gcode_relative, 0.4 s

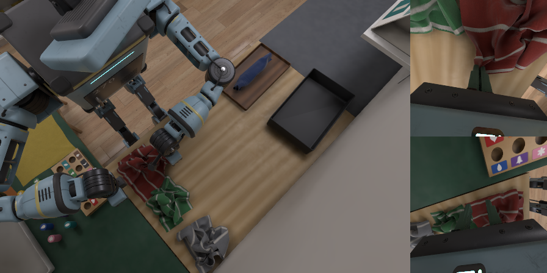R 407 -265 105, 1 -1 -100, -99 12 -1, 32. L 415 -41 35, -1 -1 -100, -100 4 1, 2. Base. Camera 690 -111 1004, -23 23 -94, 70 71 0

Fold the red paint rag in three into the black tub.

T1 G91 G1 X-6.0 Y32.3 Z-34.0 A0.2 B-0.2 C-2.6 S32.4
T2 G91 G1 X0.0 Y0.0 Z0.0 A0.0 B0.0 C0.0 S0.0
